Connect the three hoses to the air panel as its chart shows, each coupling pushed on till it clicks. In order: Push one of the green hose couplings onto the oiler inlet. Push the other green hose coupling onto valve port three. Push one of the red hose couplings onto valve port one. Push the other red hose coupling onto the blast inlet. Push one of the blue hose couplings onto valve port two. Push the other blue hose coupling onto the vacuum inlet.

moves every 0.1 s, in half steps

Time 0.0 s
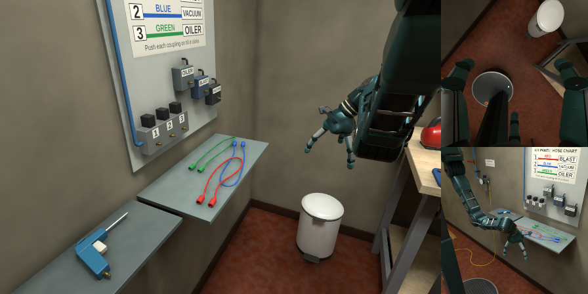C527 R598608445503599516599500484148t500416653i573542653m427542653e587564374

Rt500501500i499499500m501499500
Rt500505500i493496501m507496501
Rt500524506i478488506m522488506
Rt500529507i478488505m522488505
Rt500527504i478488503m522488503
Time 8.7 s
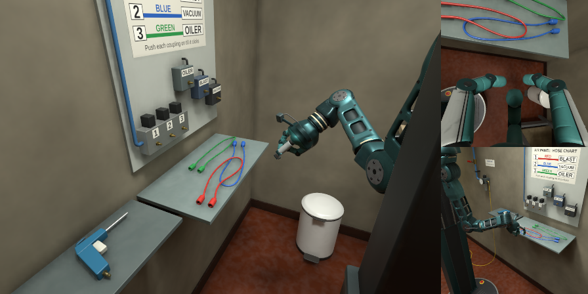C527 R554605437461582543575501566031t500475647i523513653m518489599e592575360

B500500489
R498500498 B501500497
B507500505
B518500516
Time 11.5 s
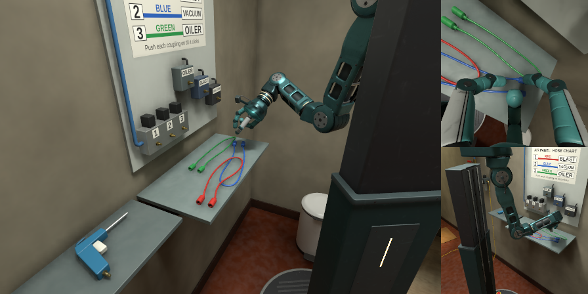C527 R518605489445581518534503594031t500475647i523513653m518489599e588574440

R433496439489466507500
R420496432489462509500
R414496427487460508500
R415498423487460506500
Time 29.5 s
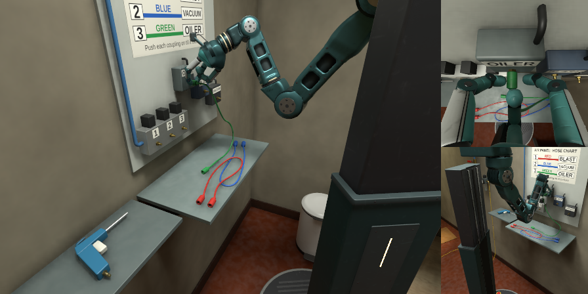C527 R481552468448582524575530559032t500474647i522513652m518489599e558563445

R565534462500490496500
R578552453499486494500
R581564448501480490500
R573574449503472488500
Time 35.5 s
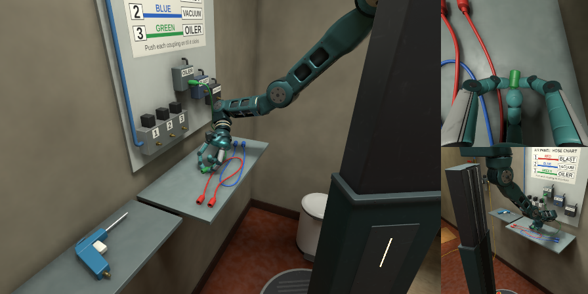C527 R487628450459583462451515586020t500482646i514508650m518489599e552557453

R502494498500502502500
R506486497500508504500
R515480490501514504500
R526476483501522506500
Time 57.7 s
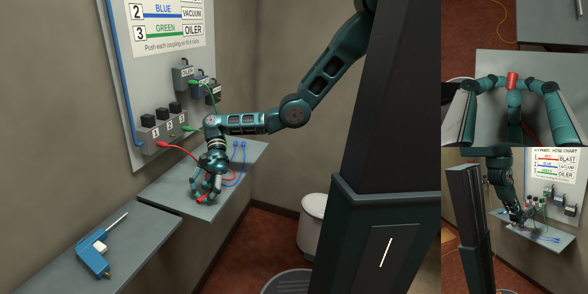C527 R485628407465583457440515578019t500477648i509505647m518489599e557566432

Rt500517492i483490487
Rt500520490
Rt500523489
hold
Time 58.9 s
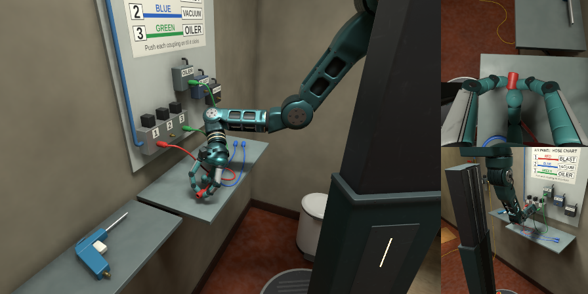C527 R485622407465583457440514578019t500479649i510506647m518489599e558566432

hold
hold
R502478502500504500500
R503458506500508500500
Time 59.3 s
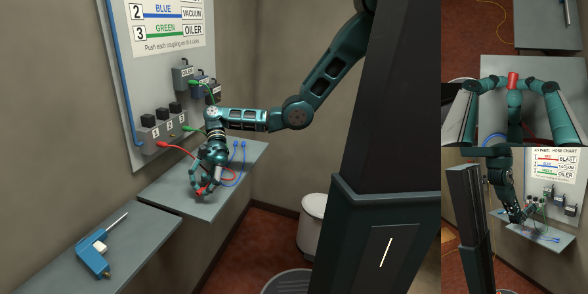C527 R485619408464583458441514579019t500479649i510506647m518489599e559567431

R514440520500518500500
R526432537500530498500
R535426559500542498500
R539428575500548498500
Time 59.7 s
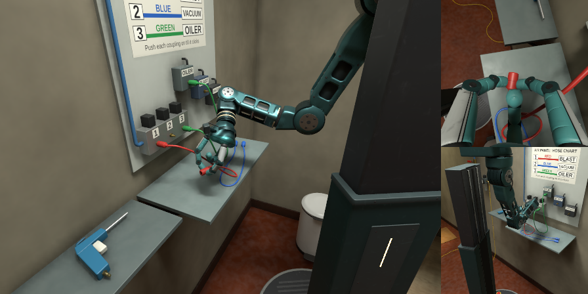C527 R490605417456584468461514591019t500479649i510506647m518489599e568571432

R542430586500552498500
R539432593500554496500
R536434597500554496500
R534434599500554496500
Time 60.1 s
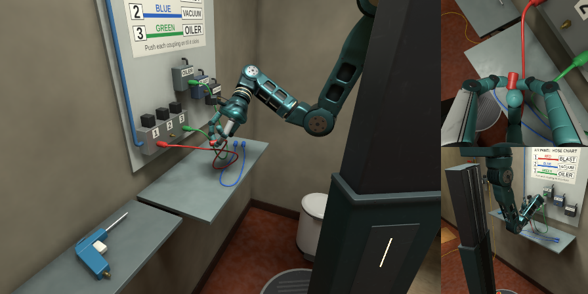C527 R498590437449585486498515599019t500479649i510506647m518489599e578574433

R532434599500554498500
R530436602500554498500
R527438604502554498500
R521438605502556500500
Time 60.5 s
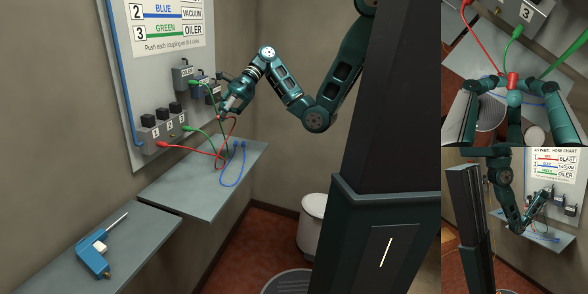C527 R504577459449585507536514592019t500479649i510506647m518489599e579573438

R511442606502556500500
R501446609500554500500
R487456601500546502500
R475468586500538502500
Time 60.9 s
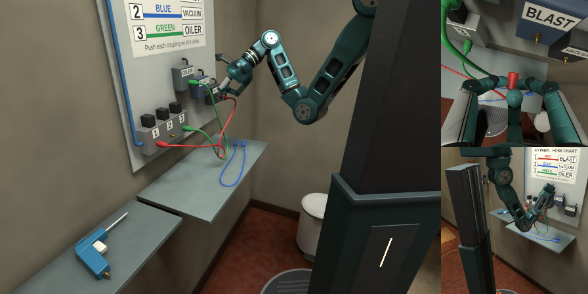C527 R504567481453585524566516574019t500479649i510506647m518489599e574570447

R469480559500526500500
R469488536500514500500
R478496517
R487498506
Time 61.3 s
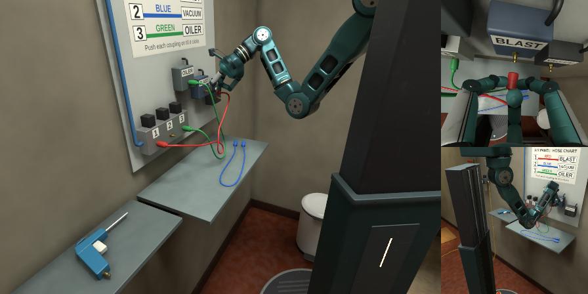C527 R498565488456586527573516567019t500479649i510506647m518489599e569566452

R496500501
R500500500502502500500
hold
hold
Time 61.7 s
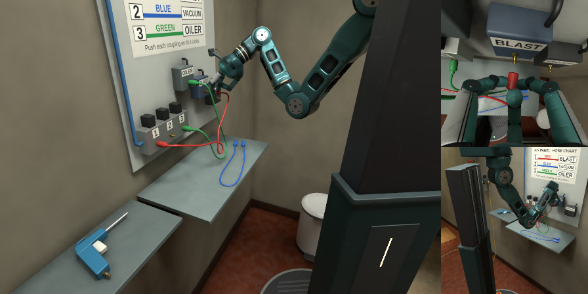C527 R498565488456585529573515566019t500479649i510506647m518489599e569566452

hold
hold
R498500504502494500500
R493500507506488499500
R491500509506486497500
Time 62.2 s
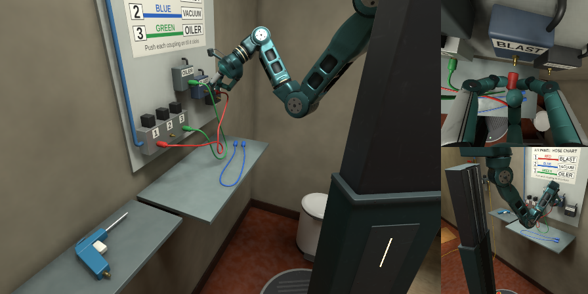C527 R497565489455585529570513571019t500479649i510506647m518489599e568566452

R491500507506488497500
R489498507
R487500506502498500500
R485500506
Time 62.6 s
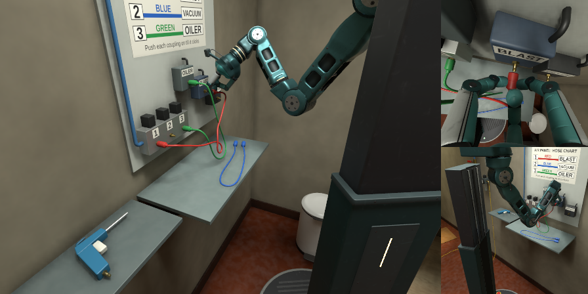C527 R495565491455584529567511574019t500479649i510506647m518489599e566564454

R485500508
R483500510
R480500512t500505497
R476500515t500509494
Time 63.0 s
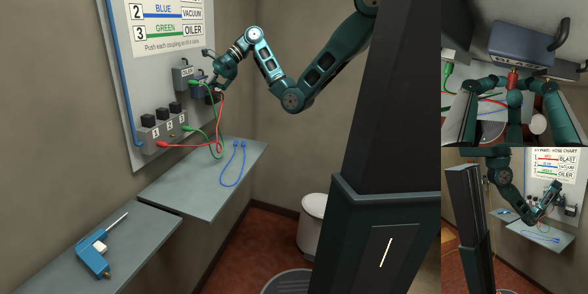C527 R492565492455585528567511574019t500476649i508504646m518489599e564563455

R472502517t500511494
R472502517t500517492
R470502514t500524490
Rt500527489
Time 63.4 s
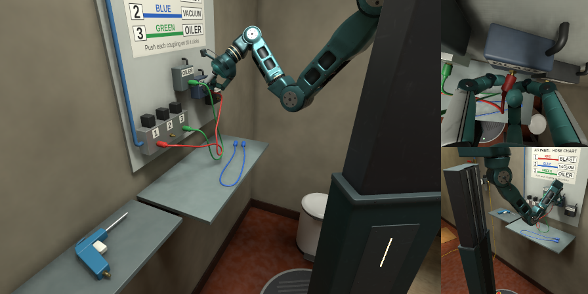C527 R491565493455585528566510574018t500473650i504502643m518489599e563562456

R472500511
R481500508
R487500504
R489502505
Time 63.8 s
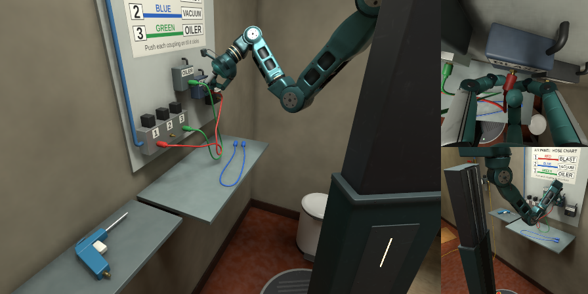C527 R492565493455585528566511574018t500475650i506503645m518489599e564562456

hold
hold
Rt500491500i504502501
Rt500483500i511506501
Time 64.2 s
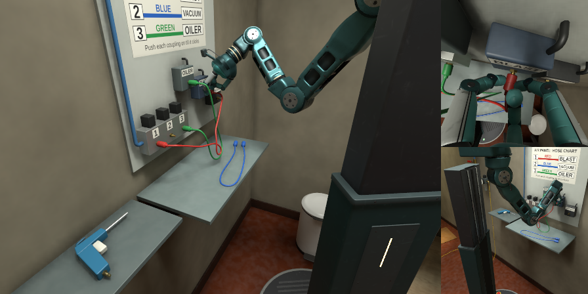C527 R491565493455584529566511574021t500473650i507504645m518489599e564562456

Rt500486498i513507503
Rt500495497i515509505
Rt500508498i512507506
Rt500510499i516509506
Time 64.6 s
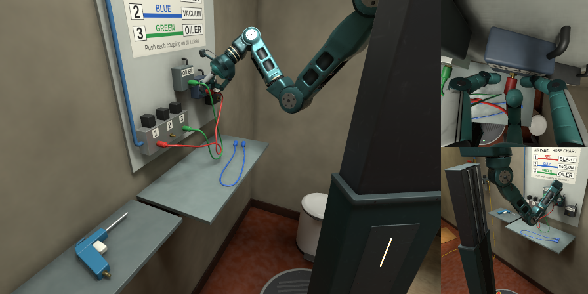C527 R490565493455584529567511574034t500467648i519511649m518489599e564562456

R498498502i516509506
Rt500504501i516509505
Ri513508504
Ri511506503
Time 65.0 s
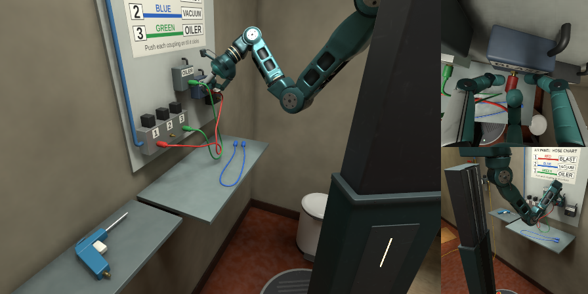C527 R491565492455584529567511573035t500472649i525514653m518489599e564563455

Ri508504502
Ri505503502
R495500505i502501501
R500500502498502502500i501500500
R506502497494506503500i500500498
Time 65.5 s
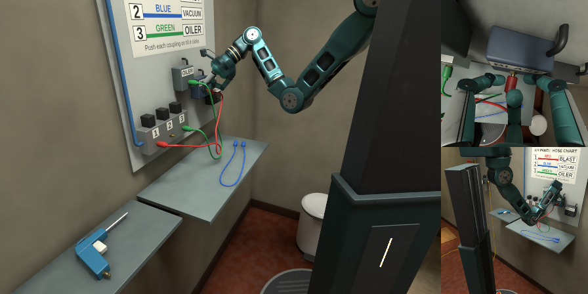C527 R491565493454584529568511573034t500473649i524514653m518489599e564563455

R515502492493510505500i498499497
R519500490493510505500t500500499i498499498
R513498494t500501499i499499501
hold
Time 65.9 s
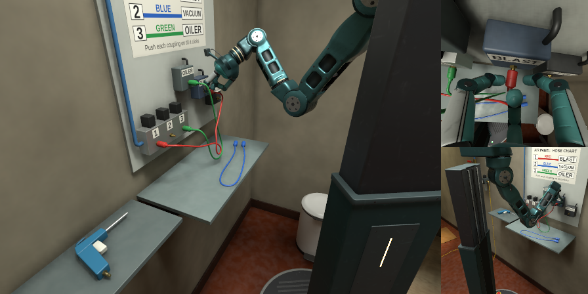C527 R494565491453584528571517568033t500473648i522513651m518489599e567565453

Rt500501499
Rt500501499
hold
hold
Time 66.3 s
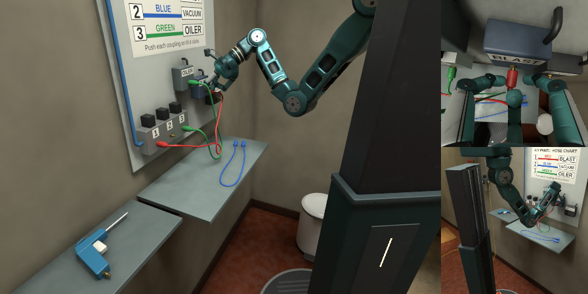C527 R493565491453584528571517568032t500474647i522513652m518489599e567565453

Rt500511499i490494500
Ri482489491
Rt500514498i482489490
Rt500517493i482490489
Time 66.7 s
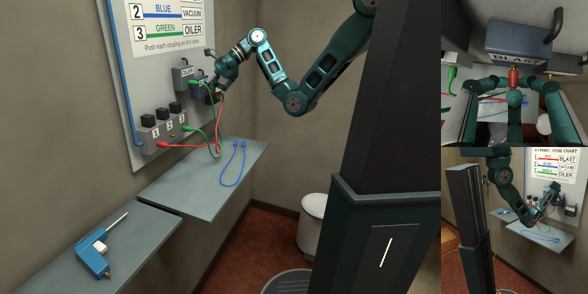C527 R493565491453584528571517568020t500481648i513508649m518489599e567565453

Rt500520490i483490488
hold
hold
hold
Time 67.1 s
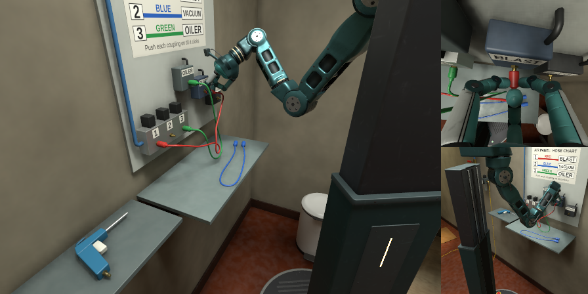C527 R493565491453584528571517568019t500483648i514508650m518489599e567565453

Rt500517491
Rt500516491
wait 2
R501500504
R499498506500502500500
R493500509
R486500514
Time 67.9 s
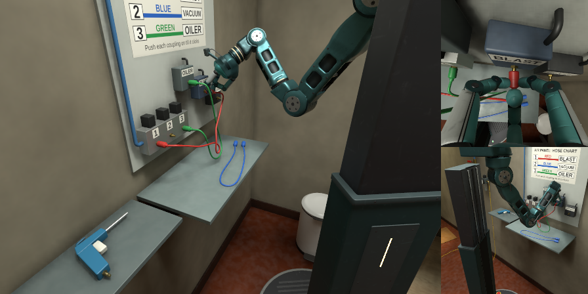C527 R493565491454584528571517568019t500484648i514508650m518489599e567565454

R480500516
R475500519
R473502521t500503498
R471500523t500505495
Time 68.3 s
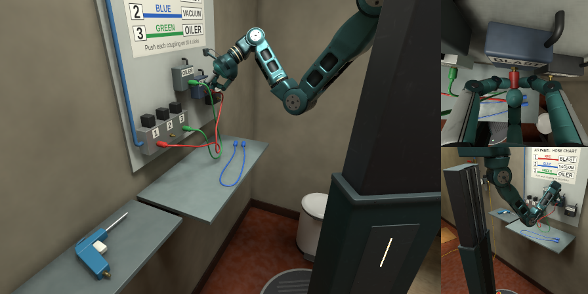C527 R492565491454584528571517568019t500483647i514508649m518489599e565564454

R473502521t500505495
R482502516t500510494
R491502507t500517491
R500502504t500523489
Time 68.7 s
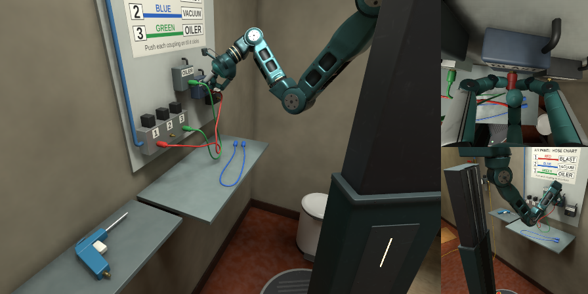C527 R491565492454584528571517568019t500479647i509505646m518489599e565563455

R500502504
R500502504
hold
hold
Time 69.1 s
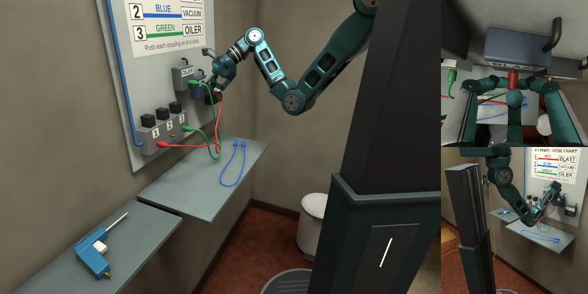C527 R491565492453584528571517568019t500480647i511506647m518489599e566564454

R501502506
R501502504
hold
hold
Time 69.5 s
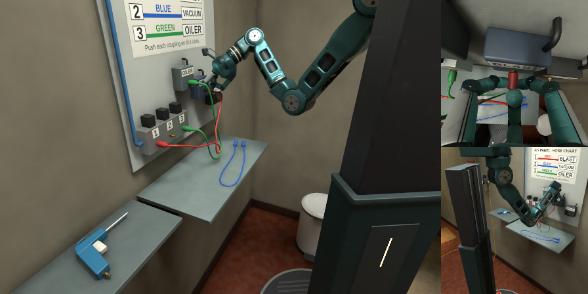C527 R491565492453584528571517568019t500480647i511506647m518489599e566564454

hold
Rt500485501i509505498
Rt500485500i509505499
R501502504t500487499i510506500
Rt500496498i512507505
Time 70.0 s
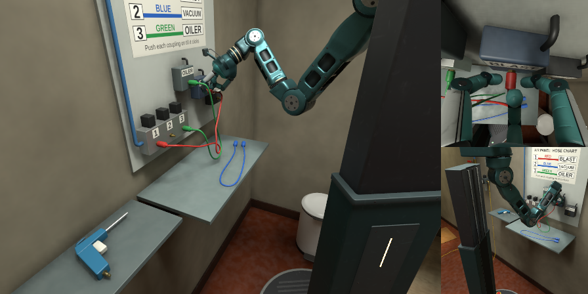C527 R492565493454584528572517568034t500467647i519511646m518489599e566564454

Rt500505500i505503505
Rt500507501i501501504
Rt500506501i498499503
hold
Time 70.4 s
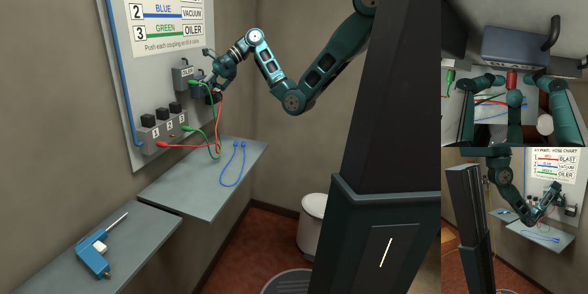C527 R492565492454584528572517568033t500473647i523513652m518489599e566564454

hold
Rt500501500
hold
hold
R513486494500500504500
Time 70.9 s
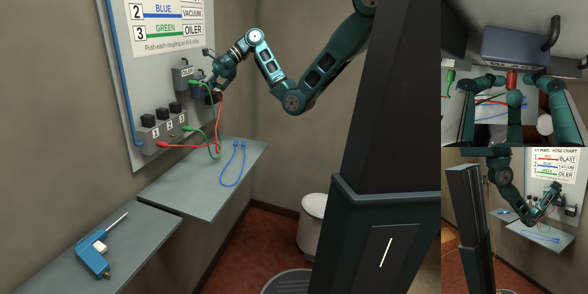C527 R492565492454584528572517568032t500474647i522513653m518489599e566564454

R528470485501502510500
R553460482501510522500
R571464483502516532500
R582492490501522538500
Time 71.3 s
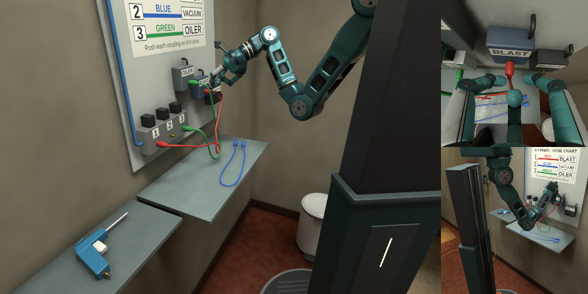C527 R501558489444576532572527564032t500475647i522513653m518489599e574569450

R579526500501528542500
R562558508501534540500
R541578513500534534500
R523590513500534530500
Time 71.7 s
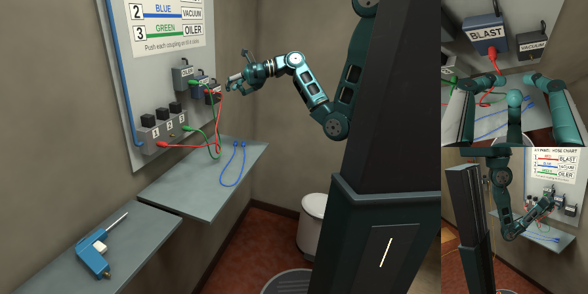C527 R513567491433559546574547548032t500475647i522513653m518489599e596577426

R513594512501534528500
R509592507501536524500
R509588505502536518500
R510586503500538514500
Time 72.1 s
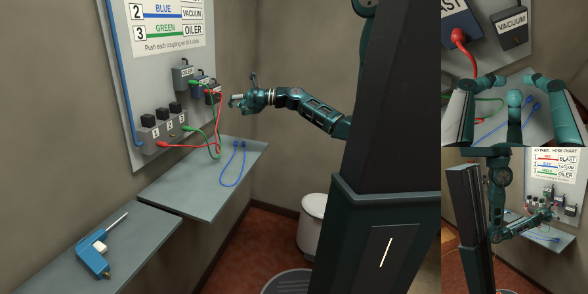C527 R516585493437547562574560530031t500475647i522513653m518489599e607576412

R507582505497542508500
R509580505492544499500
R512574503489542491500
R510556503487534488500
